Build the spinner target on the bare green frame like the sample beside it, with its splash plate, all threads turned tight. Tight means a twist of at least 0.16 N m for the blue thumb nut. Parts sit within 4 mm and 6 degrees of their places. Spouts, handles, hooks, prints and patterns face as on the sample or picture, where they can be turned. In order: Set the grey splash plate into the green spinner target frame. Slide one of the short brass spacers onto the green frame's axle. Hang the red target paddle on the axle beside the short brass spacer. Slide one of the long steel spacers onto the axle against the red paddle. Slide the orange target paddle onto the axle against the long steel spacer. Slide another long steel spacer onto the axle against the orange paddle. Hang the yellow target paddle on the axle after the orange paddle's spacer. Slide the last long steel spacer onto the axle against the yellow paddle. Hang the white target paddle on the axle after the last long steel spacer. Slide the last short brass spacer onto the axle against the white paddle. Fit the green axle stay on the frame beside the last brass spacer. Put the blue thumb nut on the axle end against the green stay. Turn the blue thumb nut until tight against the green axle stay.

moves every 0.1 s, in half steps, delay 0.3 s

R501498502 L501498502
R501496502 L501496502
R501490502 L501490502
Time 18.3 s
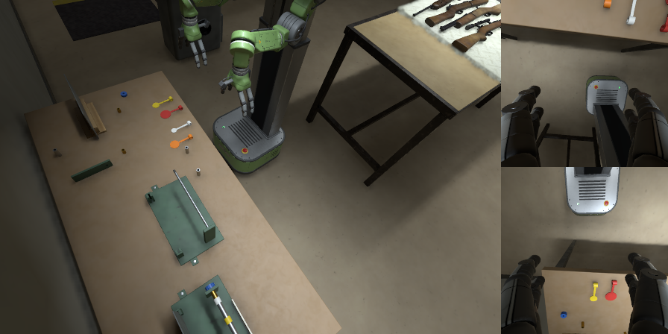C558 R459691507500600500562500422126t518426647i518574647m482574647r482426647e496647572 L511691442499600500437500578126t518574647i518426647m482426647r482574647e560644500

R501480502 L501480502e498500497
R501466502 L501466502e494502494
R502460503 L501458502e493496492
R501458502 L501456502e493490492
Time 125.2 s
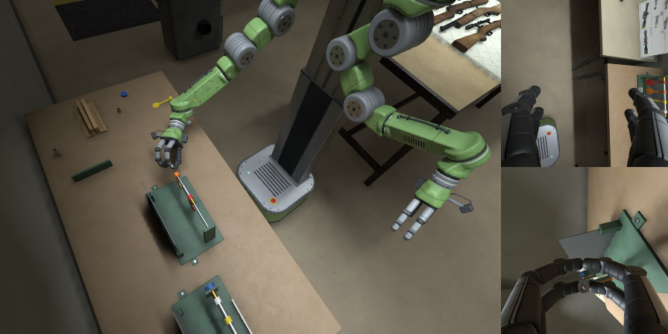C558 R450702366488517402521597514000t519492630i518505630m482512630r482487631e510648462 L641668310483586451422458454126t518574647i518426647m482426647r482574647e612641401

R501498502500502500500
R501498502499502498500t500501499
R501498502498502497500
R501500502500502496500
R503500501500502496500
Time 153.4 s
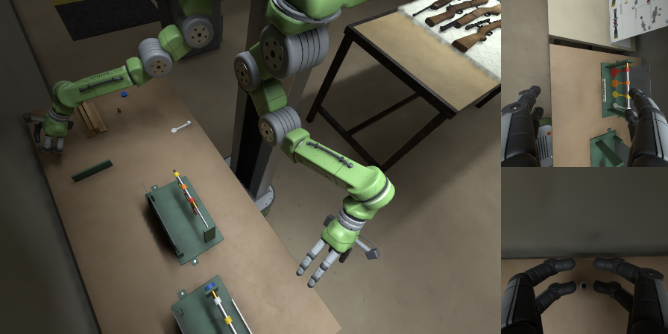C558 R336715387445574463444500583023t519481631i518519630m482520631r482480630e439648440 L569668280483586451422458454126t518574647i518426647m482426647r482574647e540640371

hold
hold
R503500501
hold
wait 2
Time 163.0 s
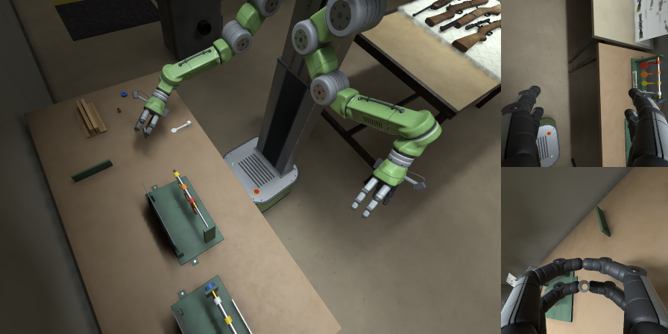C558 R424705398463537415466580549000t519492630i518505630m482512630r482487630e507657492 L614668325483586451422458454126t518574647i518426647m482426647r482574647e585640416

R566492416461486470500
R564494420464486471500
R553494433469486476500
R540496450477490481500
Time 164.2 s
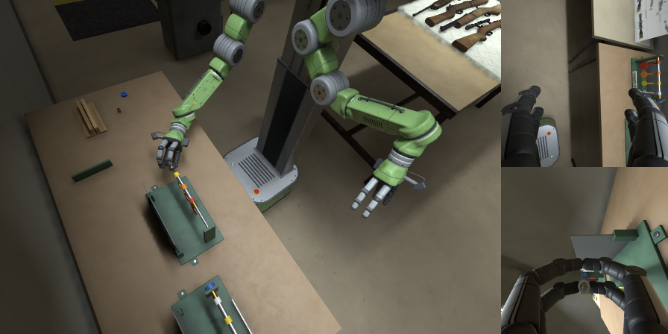C558 R450701365486500401500600500000t519492630i518505630m482512630r482487630e500660478 L614668325483586451422458454126t518574647i518426647m482426647r482574647e585640416

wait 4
R500498504
hold
hold
hold
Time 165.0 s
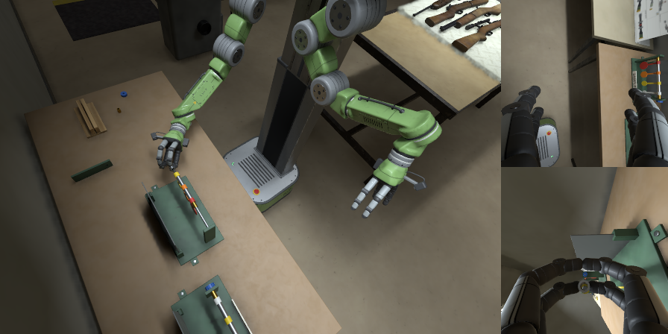C558 R450701365486500401500600500000t519492630i518505630m482512630r482487630e500660477 L614668325483586451422458454126t518574647i518426647m482426647r482574647e585640416

hold
R502498503497500499500
R502498503497502499500
hold
R504498500499502498500
R508498498
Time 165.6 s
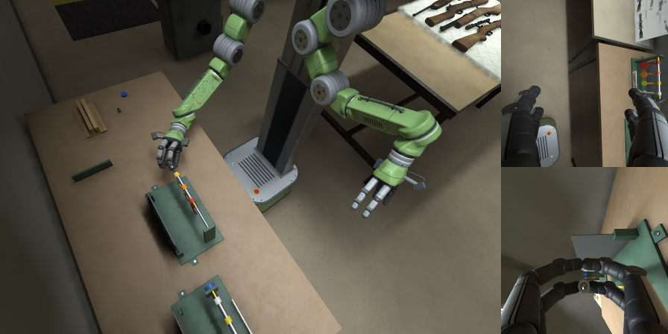C558 R450701365486499401500600499000t519492630i518505630m482512630r482487630e500660478 L614668325483586451422458454126t518574647i518426647m482426647r482574647e585640416

R509500495
R506498494
R504498495
hold
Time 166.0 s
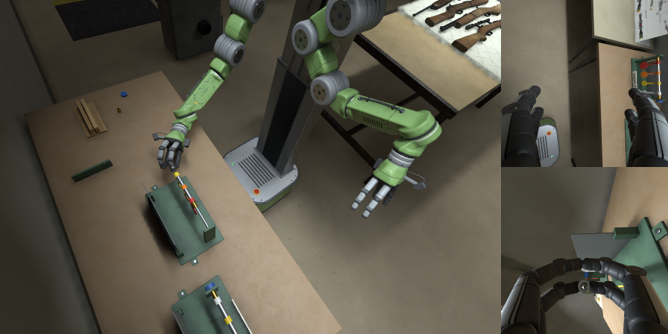C558 R451701365485499401501600499000t519492630i518505630m482512630r482487630e500660478 L614668325483586451422458454126t518574647i518426647m482426647r482574647e585640416

hold
R501498502
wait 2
R502498499
R504498495
R510498489
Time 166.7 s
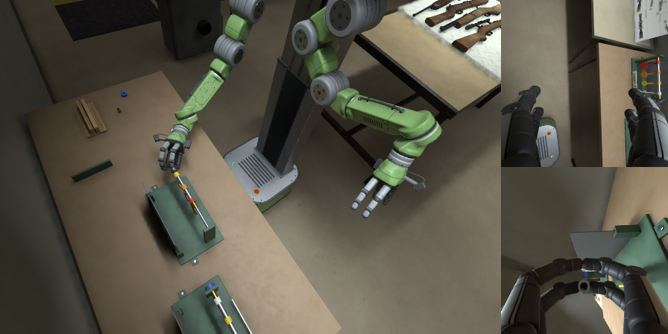C558 R451701363485499401501600499000t519492630i518505630m482512630r482487630e500660477 L614668325483586451422458454126t518574647i518426647m482426647r482574647e585640416

R514498485
R517498478
R518498475
R518498475
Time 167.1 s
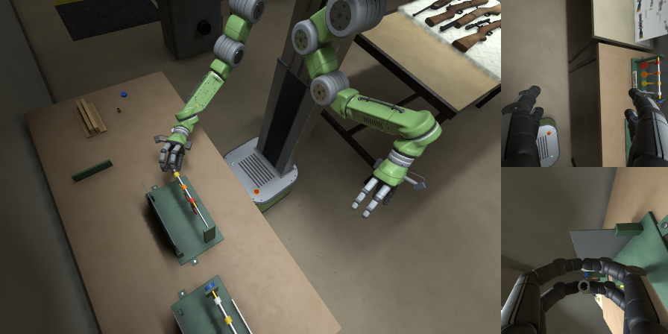C558 R453701362485499401501600499000t519492630i518505630m482512630r482487630e500660476 L614668325483586451422458454126t518574647i518426647m482426647r482574647e585640416

R517498478
R515498482
R512498488
R508498493t500498500i500503500m500499499r500501499
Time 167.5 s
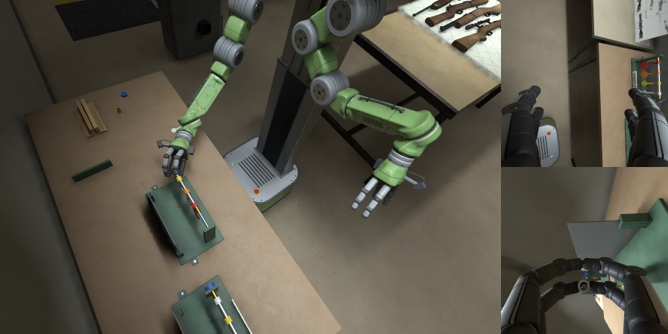C558 R456701356485499401501600499000t519492630i518505630m482512630r482487630e500658472 L614668325483586451422458454126t518574647i518426647m482426647r482574647e585640416

R503498498t500491501i500512501m500505500r500495500
Rt500487502i500517500m500509500r500492500
R501498502t500489500m500509500r500492500
Ri500508500
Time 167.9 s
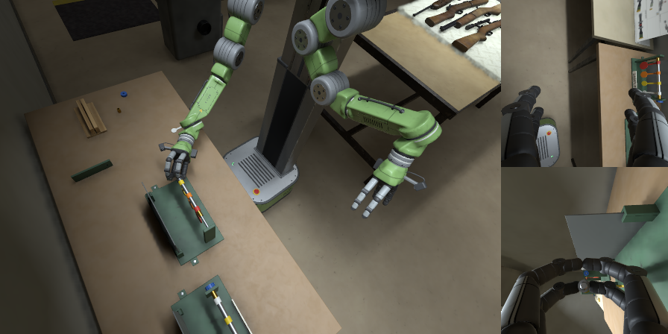C558 R458701353485499401501600499004t519488630i518508630m482514630r482486630e500658470 L614668325483586451422458454126t518574647i518426647m482426647r482574647e585640416

Rr500498500
Rm500501500
hold
Rt500501500
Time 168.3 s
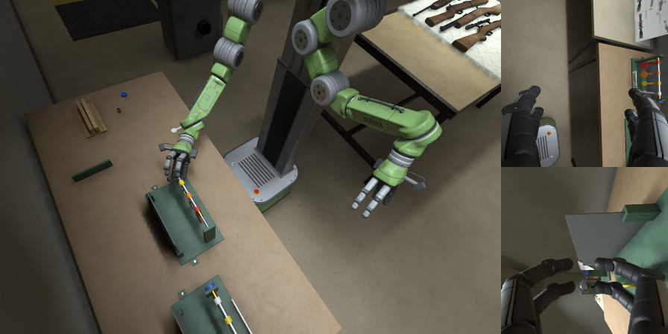C558 R458701353485499401501600499028t519478630i518521630m482522630r482478630e500658470 L614668325483586451422458454126t518574647i518426647m482426647r482574647e585640416

R499498505
R496498509
R489498521
R482498532
R479496550507500503500
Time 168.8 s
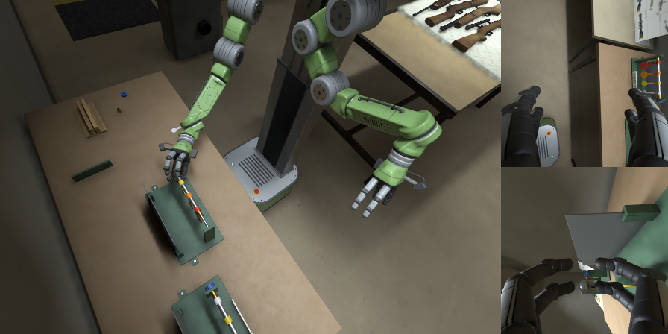C558 R458701354485499401501600499028t519478630i518522630m482522630r482478630e500658471 L614668325483586451422458454126t518574647i518426647m482426647r482574647e585640416

R480494564516498504500t500502500i500498500m500497500r500503500
R485492577528498508500t500501500m500498500r500502500
R492492584538498512500t500503499i500494498m500494498r500506498
R498498590547496516500t500500501i500500501m500499500r500501500
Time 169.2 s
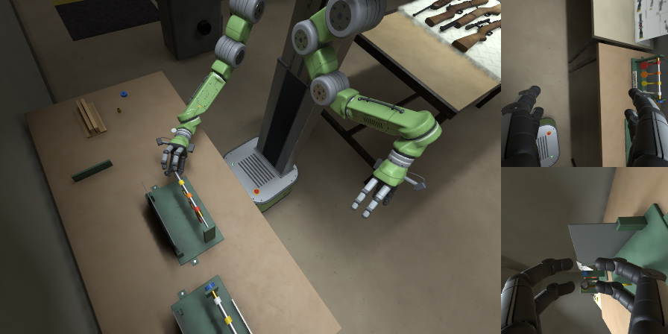C558 R454701363485505401500600505027t519479630i518522630m482522630r482479630e503660479 L614668325483586451422458454126t518574647i518426647m482426647r482574647e585640416

R500502589551494516500t500502499i500496498m500496498r500504498
R500508589553492515500t500500501i500500501m500500501r500500501
R499512587555488514500t500501500i500497500m500498500r500502500
R497518588555486514500t500504498i500493498m500494498r500507498
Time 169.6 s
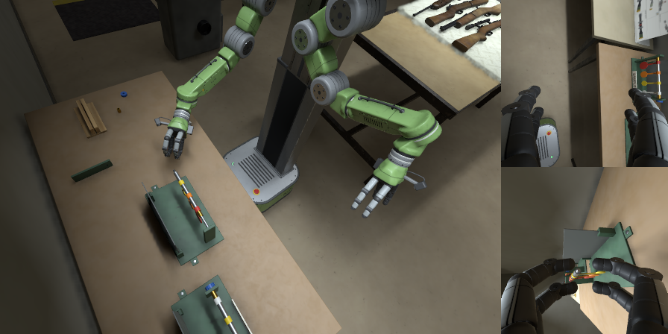C558 R453701378486529405491595530022t519480630i518519630m482518630r482482630e510659490 L614668325483586451422458454126t518574647i518426647m482426647r482574647e585640416

R498520585554486512500t500501500i500501501m500501501r500499501
R501522586556484511500
R500522584555482509500
R499526583555478506500
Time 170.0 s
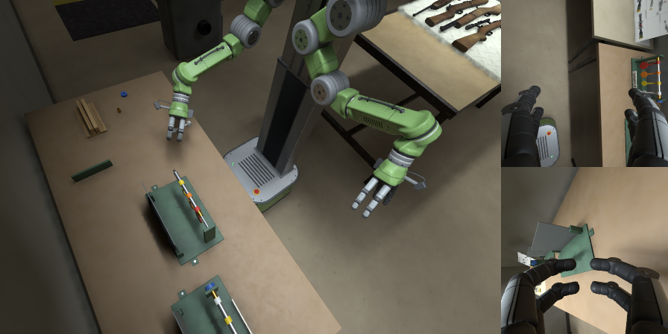C558 R453705398488564424478573564015t519483629i518514629m482515629r482486629e515650498 L614668325483586451422458454126t518574647i518426647m482426647r482574647e585640416

R499530580554478505500e485474486 Le500502500
R498532578556476504500
R501534574554476500500
R499538568551476500500
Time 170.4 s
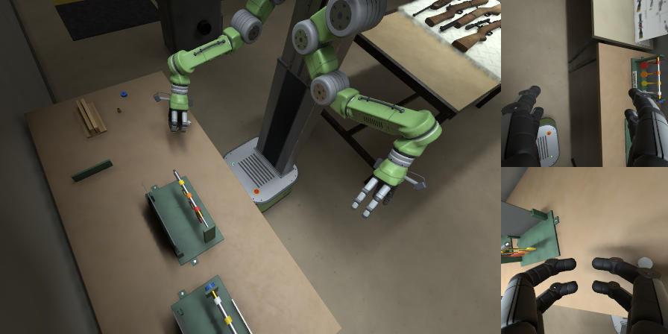C558 R452709414492584447466548581020t519482630i518518631m482518631r482482631e515646498 L614668325483586451422458454126t518574647i518426647m482426647r482574647e585640416

R501538560548478499500
R502538546540480497500
R501532532530484496500
R500522519520490498500
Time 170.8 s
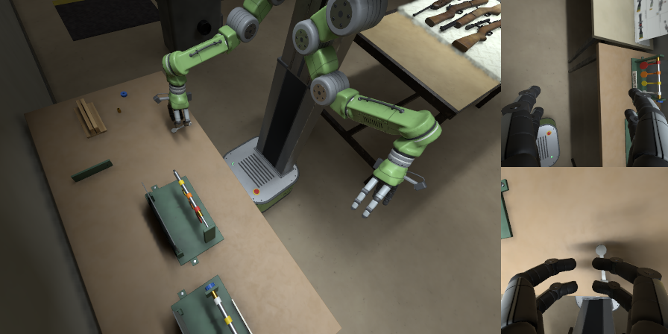C558 R452718431497598483452513586020t519482630i518518631m482518631r482482631e510643493 L614668325483586451422458454126t518574647i518426647m482426647r482574647e585641416

R502510508511496498500
R501504502504498500500
R502502503
hold
